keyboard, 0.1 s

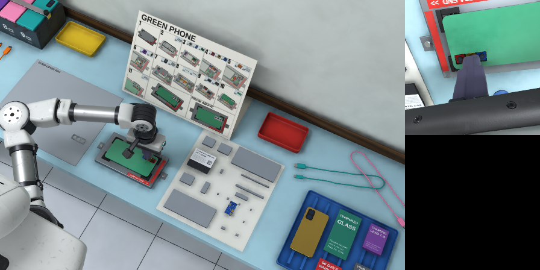R -114 1576 843, 0 100 -1, -93 0 37, 0. Base. Camera 1627, 3 86 50, 100 -4 0

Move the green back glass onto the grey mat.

> a4 w1 q7 z40
